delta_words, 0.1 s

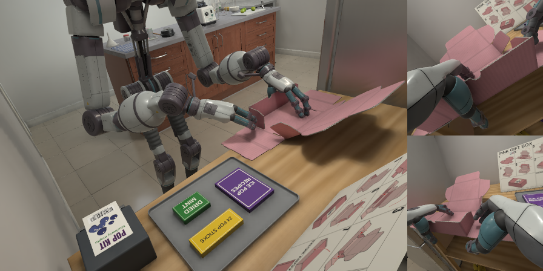R 77 440 763, 63 66 40, 64 -14 -76, 67, tips 22 14 153, 30 102 154, 6 102 154. L 259 485 857, 18 95 -24, -56 30 77, 119, tips 21 11 152, 30 -130 153, 6 -133 154. Base. Camera 1363, -7 54 84, 99 14 0

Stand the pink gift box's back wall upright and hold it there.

R left 2 up 6 near 10 tipaway 1 ccw 1 open 3t500498500i500503500m500502500 L down 6 tipaway 1 tipleft 1 close 1t500500500i500501501m500506501 B500500500
